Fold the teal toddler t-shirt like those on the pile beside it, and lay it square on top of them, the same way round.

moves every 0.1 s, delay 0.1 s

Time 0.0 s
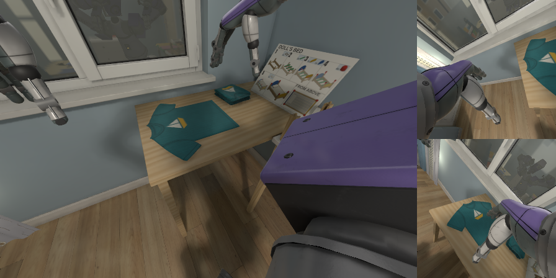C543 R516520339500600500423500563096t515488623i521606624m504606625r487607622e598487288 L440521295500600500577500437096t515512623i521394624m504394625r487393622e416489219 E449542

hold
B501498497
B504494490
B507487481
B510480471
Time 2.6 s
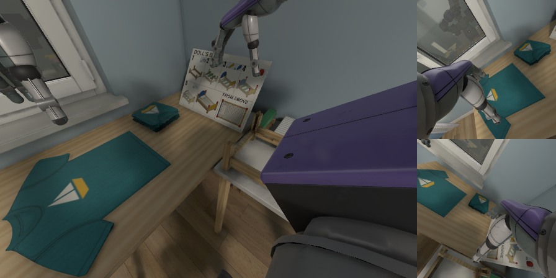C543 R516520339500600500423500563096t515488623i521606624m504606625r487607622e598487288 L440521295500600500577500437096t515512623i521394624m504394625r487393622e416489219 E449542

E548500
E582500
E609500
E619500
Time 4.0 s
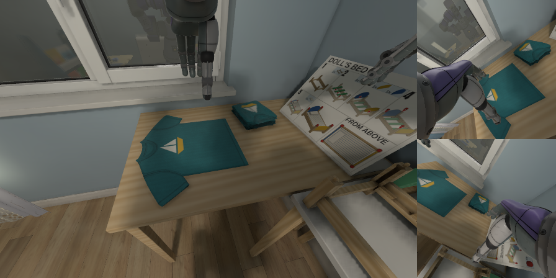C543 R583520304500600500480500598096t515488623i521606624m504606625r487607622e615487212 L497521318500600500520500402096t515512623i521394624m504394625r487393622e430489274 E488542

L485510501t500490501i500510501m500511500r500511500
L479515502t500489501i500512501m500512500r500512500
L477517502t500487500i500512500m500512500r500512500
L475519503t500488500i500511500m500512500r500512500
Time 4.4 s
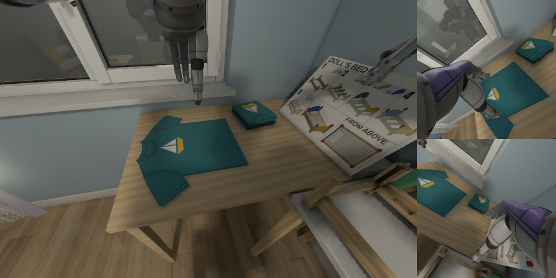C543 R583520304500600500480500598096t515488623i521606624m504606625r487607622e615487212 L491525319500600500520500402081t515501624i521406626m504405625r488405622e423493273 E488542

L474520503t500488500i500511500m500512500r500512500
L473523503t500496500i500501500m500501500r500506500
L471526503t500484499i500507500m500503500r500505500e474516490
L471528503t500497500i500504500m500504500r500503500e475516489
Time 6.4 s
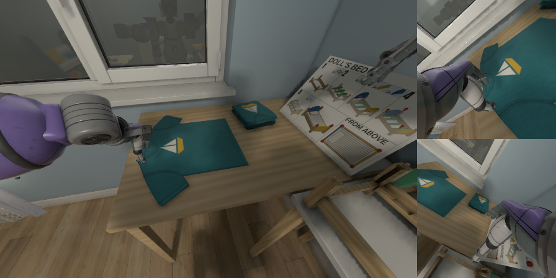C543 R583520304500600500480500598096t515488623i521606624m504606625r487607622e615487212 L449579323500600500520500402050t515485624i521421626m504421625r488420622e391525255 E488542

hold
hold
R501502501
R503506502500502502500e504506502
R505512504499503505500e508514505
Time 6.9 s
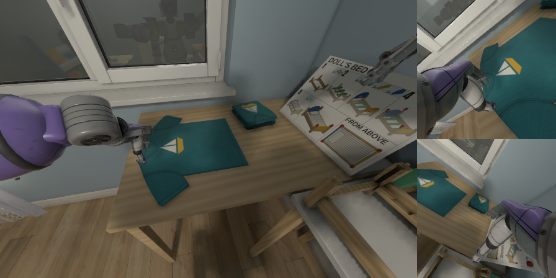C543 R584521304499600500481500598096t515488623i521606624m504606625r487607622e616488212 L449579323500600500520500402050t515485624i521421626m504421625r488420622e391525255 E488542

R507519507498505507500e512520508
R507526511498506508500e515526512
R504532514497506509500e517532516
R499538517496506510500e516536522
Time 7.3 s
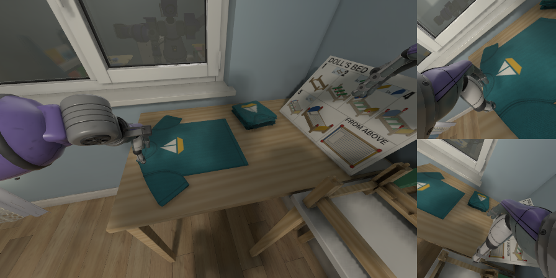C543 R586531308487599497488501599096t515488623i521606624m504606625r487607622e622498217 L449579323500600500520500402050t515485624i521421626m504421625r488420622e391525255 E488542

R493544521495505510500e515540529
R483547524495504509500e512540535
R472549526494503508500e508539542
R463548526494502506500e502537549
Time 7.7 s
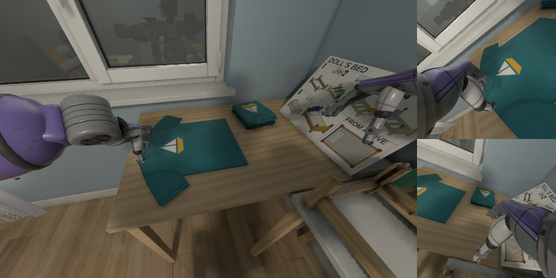C543 R579550317473596491494508600096t515488623i521606624m504606625r487607622e627514231 L449579323500600500520500402050t515485624i521421626m504421625r488420622e391525255 E488542

R455545526495500503500e498533553
R448540525497498500500
R444535521498497497500
R443530518500496495500e480510555 Le500501500
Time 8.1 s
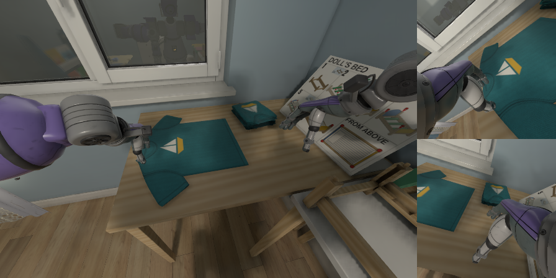C543 R558567327472595484492514599096t515488623i521606624m504606625r487607622e623526254 L449579323500600500520500402050t515485624i521421626m504421625r488420622e391525255 E488542

R444525516502495493500e476502553
R450518514505495491500e474492548
R455516510506495491500e473490542 Le500497500
R462511509507495491500e473486536
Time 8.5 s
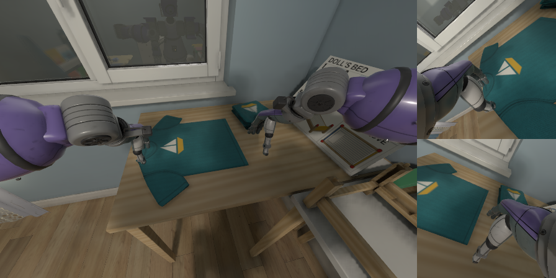C543 R538575333484598487486511598096t515488623i521606624m504606625r487607622e613524274 L449579323500600500520500402050t515485624i521421626m504421625r488420622e391525255 E488542

R469509508507496491500e475485530
R476506507507497492500e477485524
R482503506507497493500e481486518
R487502504506497495500e486489513
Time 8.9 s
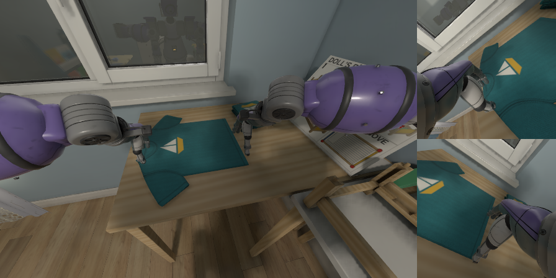C543 R527579337497600496482503598096t515488623i521606624m504606625r487607622e603519285 L449579323500600500520500402050t515485624i521421626m504421625r488420622e391524255 E488542

R492501503504498496500e489493508
R496501501e495496504
Re499499501
hold
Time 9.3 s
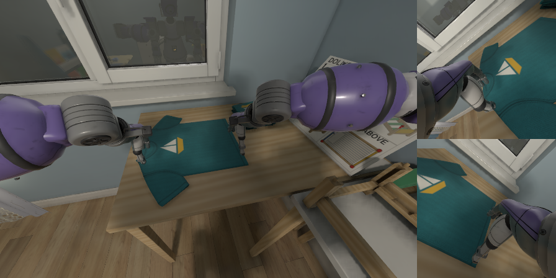C543 R525579338500600500480500598096t515488623i521606624m504606625r487607622e600516287 L449579323500600500520500402050t515485624i521421626m504421625r488420622e391524255 E488542

hold
hold
R500502500t500505501i500495501m500495500r500495500 L500502500
R500504500t500510501i500490501m500489500r500489500 L500504500
R500506500t500511501i500488501m500488500r500488500 L500506500
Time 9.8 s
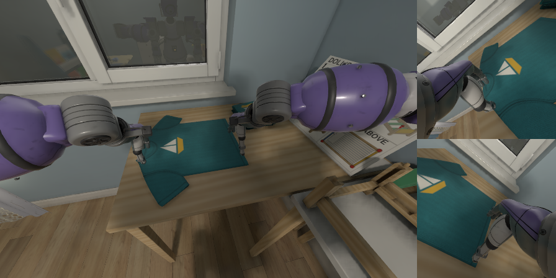C543 R525580338500600500480500598093t515493624i521600625m504601625r488601622e600517287 L449579323500600500520500402050t515485624i521421626m504421625r488420622e391525255 E488542

R500506500t500512500i500488500m500488500r500488500 L500507500
R500507500501500500500t500512500i500489500m500488500r500488500 L500507500501501500500
R500508500t500512500i500489500m500488500r500488500 L500508501
R500509500t500504500i500499500m500499500r500494500 L500509500
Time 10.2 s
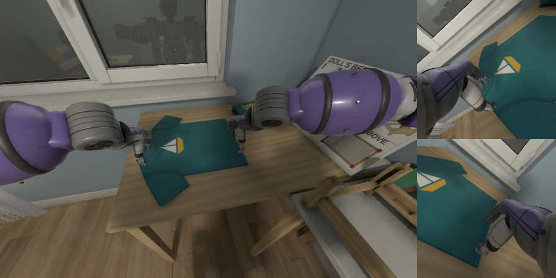C543 R525583338500600500480500598062t515508624i521585626m504585625r488585622e600518288 L449582323500600501519501402050t515485624i521421626m504421625r488420622e391527255 E488542

R500509501t501516499i500493500m500497500r500495500 L500509500
R500509500t500503500i500496500m500496500r500497500 L500508500
R500509500t500502500m500495500 L500509501
R500508500501500501500t500502500i500497500m500498500 L500509500501500500500
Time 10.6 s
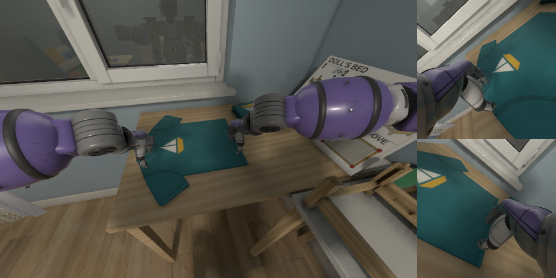C543 R525586338500600501481500598050t515515624i521580626m504581625r488580622e600520288 L449586323500600501519501402050t515485624i521421626m504421625r488420622e391529255 E488542

R500508500t500499500i500499500m500498500 L500508500
R500507500 L500507500
R500507500i500501500e497499502 L500507501
R500506500e499499501 L500507500
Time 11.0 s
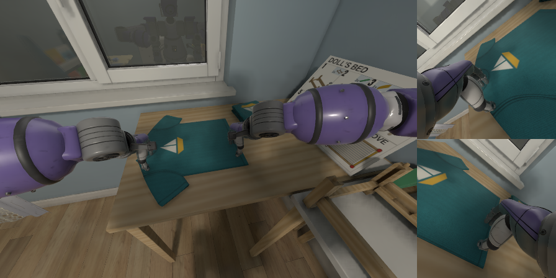C543 R525589338499600501481499598049t515515624i521579626m504579625r488580622e599521288 L449589323500600502519502402050t515485624i521421626m504421625r488420622e391530255 E488542

R500505500 L500505500
L500502500
L500501500
hold
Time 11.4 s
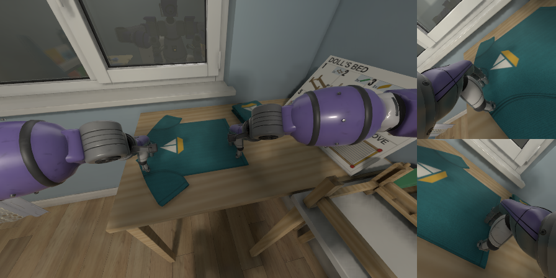C543 R525590338499600501481498598050t515515624i521579626m504579625r488580622e599521288 L449591323500600501519501402050t515485624i521421626m504421625r488420622e392531255 E488542

hold
hold
R500502500 L500501500
R500503500 L500502500
R500503500 L500503500
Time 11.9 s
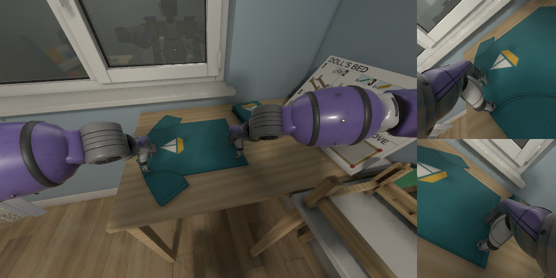C543 R525591338499600501481499598050t515515624i521579626m504579625r488580622e599522289 L449591323500600501519501402050t515485624i521421626m504421625r488420622e392531255 E488542

R500503500 L500503500
R500504500 L500504500
R500504500 L500504500
R500504500 L500504500
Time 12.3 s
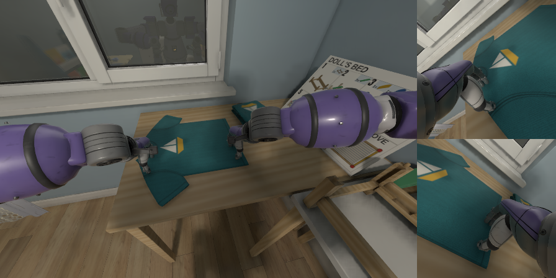C543 R525593338499600501481498598050t515514624i521579626m504579625r488580622e599523289 L449593323500600501519501402050t515485624i521421626m504421625r488420622e392532255 E488542

R500504500 L500503500
R500504500 L500504500
hold
R500504500 L500504500
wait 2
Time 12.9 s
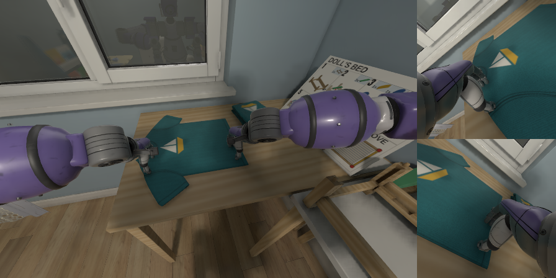C543 R525593338499600501480498598050t515514624i521579626m504579625r488580622e599523289 L449593323500600502519502402050t515486624i521421626m504421625r488420622e392533256 E488542

Rt500505500i500495500m500495500r500495500 Lt500495500i500505500m500505500r500505500
hold
Ri500494500m500495500r500495500 Li500506500m500505500r500505500
Rt500505500i500494500m500495500r500495500 Lt501495500i500506500m500505500r500505500
Ri500494500m500495500r500495500 L500503500i500506500m500505500r500505500
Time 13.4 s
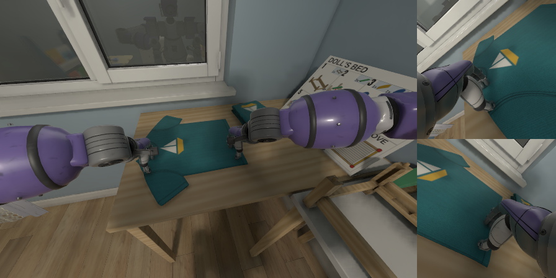C543 R525593338499600501480498598042t514516624i521573626m504573625r488574622e599523289 L449593323500600502519502402041t514483624i521427626m504427625r488426622e392533256 E488542

Ri500494500m500495500r500495500 Lt501496500i500506500m500505500r500505500
Rt501505500i500494500m500495500r500495500 Lt500496500i500507500m500505500r500505500
R501503500i500493500m500495500r500495500 Lt500495500i500507500m500505500r500505500
Rt501505500i500493500m500495500r500495500 L499504500i500507499m500505500r500505500
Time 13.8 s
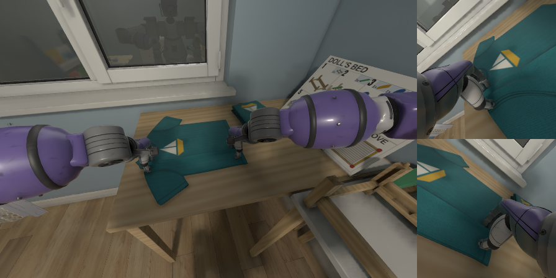C543 R525593338499600501480498598033t515519624i521566626m504567625r488568622e599523289 L449593323500600502519502402031t515480624i521434626m504433625r488433622e392532256 E488542

Rt500506500i500493499m500495500r500495500 Lt500495500i500507499m500505500r500505500
R500504500i500493499m500495500r500495500 Lt500495500i500506500m500505500r500505500
Rt500506500i500493500m500495500r500495500 Lt500494500i500505500m500505500r500505500
Rt500506500i500495500m500495500r500495500 Lt500494500i500505500m500505500r500505500
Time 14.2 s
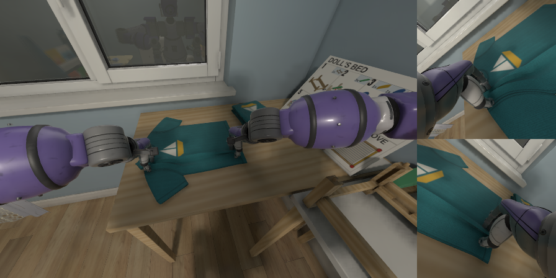C543 R525593338499600501480498598022t514523625i521558626m504561625r488561622e599523289 L449593323500600502519502402021t515476625i521441626m504439625r488439622e392533256 E488542

R501504501t501507500i500494500m500495500r500495500 Lt500494500i500506500m500505500r500505500
Rt500507500i500493500m500495500r500495500 Lt500493500i500506500m500505500r500505500
Rt500508500m500495500r500494500 L500503500t501493500i500506500m500505500r500505500
Rt500508499i500493498m500495500r500494500 L500504500t500493500i500507499m500505500r500505500
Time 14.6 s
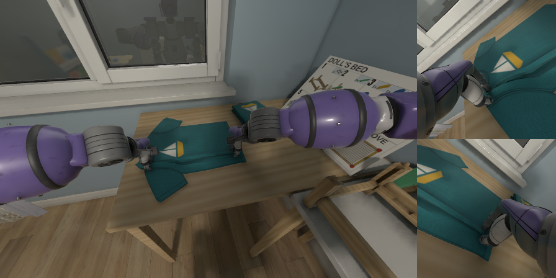C543 R525593338499600501480498598011t515528625i521553626m504555625r488555622e599523289 L449593323500600502519502402009t515470625i521447626m504445625r488445622e392532256 E488542

R501504500t500504499i500494498m500495500r500494500 Lt500493499i500507498m500505500r500506500
Rm500495500r500494500 Lt500492499m500505499r500506500
R501503500m500494500 Lt500497499m500506500
Rt502516496i499493498m500497498 Lt501488497i499505498m500502499
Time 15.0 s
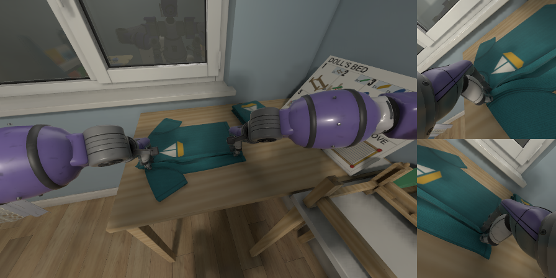C543 R525593338499600502480498598005t515530625i521549625m504550626r488548622e599523289 L449593323500600502519502402003t515468625i521450625m504449626r488452622e392532256 E488542

R501504500t503530489i498486493m501494495 Lt503474490i498513494m501506496
Rt505538483i497480490m501491494 L500503499t504462483i498520490m501509494
L499503500t505460481i498523489m501511494
Rt504535483
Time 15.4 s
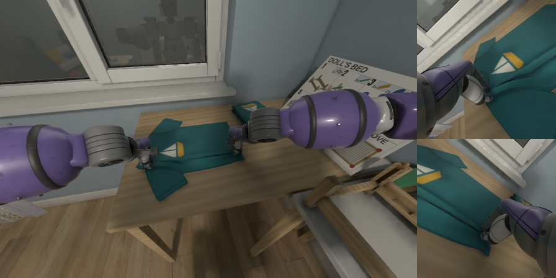C543 R525593338499600502480498598000t516536624i522549625m505549625r488547622e599523289 L449593323500600502519502402001t515466625i520450626m505450625r488452622e392533256 E488542

Rt504536483i497478489m500490495 L499504500
Rt504536482i496478488m500489494 L500504500t505460480
Lm498512494
Rt505537482i497477488m502489494
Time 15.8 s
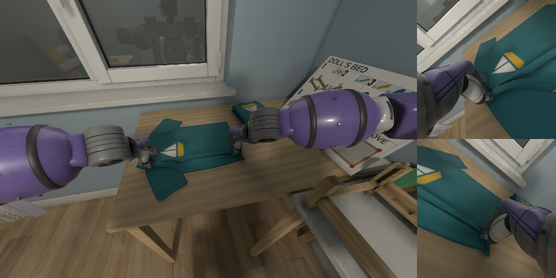C543 R525593338499600502480498598000t516536624i522549625m507548625r488547622e599523289 L449593323500600502519502402001t516466625i522451625m507450625r488452622e392533256 E488542

hold
Ri496477488 Li496523488
hold
Rm503490495
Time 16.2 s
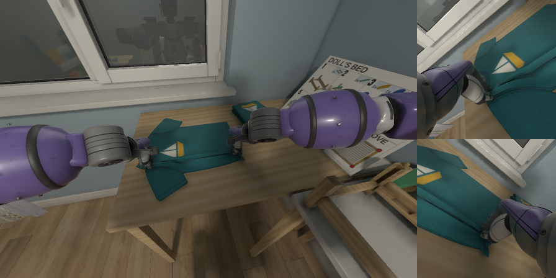C543 R525593338499600502480498598000t515536624i522549625m502546625r488547622e599523289 L449593323500600502519502402001t516466625i522451625m508450626r488452622e392533256 E488542

Rt504537481
L500503500
hold
L500504500
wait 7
R501500501 L500500500
R501497501500501499500 L500496501
R501493502m503490494 L499492501
